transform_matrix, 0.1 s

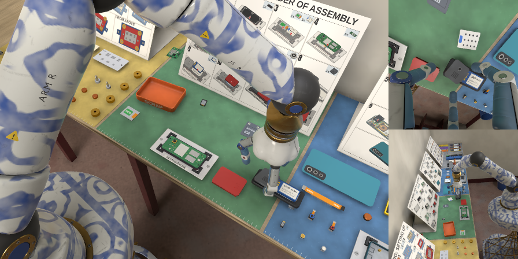R 483 -179 54, 0 0 -100, 11 -99 0, 78, tips 0 -46 147, 41 24 147, -41 24 146. Base. Camera 141 -272 647, 44 39 -81, 65 -76 -1
matrix: 0.993 0.114 0.002 0.483 0.114 -0.993 -0.002 -0.179 0.002 0.002 -1.000 0.054; gripper: 0.078; thumb: 0.000 -0.046 0.147; index: 0.041 0.024 0.147; middle: -0.041 0.024 0.146
base: 0.000 0.000 0.000

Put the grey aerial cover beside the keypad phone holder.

matrix: 0.994 0.113 -0.001 0.484 0.113 -0.994 -0.001 -0.177 -0.001 0.001 -1.000 0.062; gripper: 0.077; index: 0.041 0.024 0.146
